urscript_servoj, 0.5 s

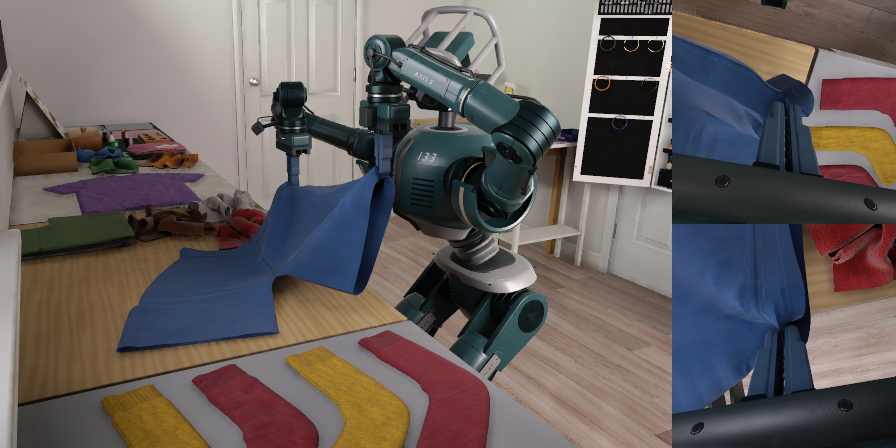R joints 111 52 -80 120 116 -106 74, 341 -191 982, -1 0 -100, 0 -100 0, 4. L joints 137 48 -90 109 133 -111 69, 315 195 1091, -1 2 -100, 0 100 2, 2. Torso joints 246. Base. Camera 905 1179 1337, -43 -85 -30, -90 44 1
servoj([1.9391, 0.8990, -1.3894, 2.0929, 2.0275, -1.8524, 1.2861]) # right
rq_move(246) # right
servoj([2.3850, 0.8311, -1.5777, 1.9017, 2.3130, -1.9433, 1.2041]) # left
rq_move(250) # left
set_torso([0.246])
set_base([0.000, 0.000, 0.0000])

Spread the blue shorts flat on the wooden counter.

servoj([1.9385, 0.8954, -1.3907, 2.0893, 2.0263, -1.8530, 1.2857]) # right
rq_move(241) # right
servoj([2.3830, 0.8324, -1.5786, 1.8997, 2.3106, -1.9440, 1.2007]) # left
rq_move(255) # left
set_base([0.020, 0.015, -0.0479])
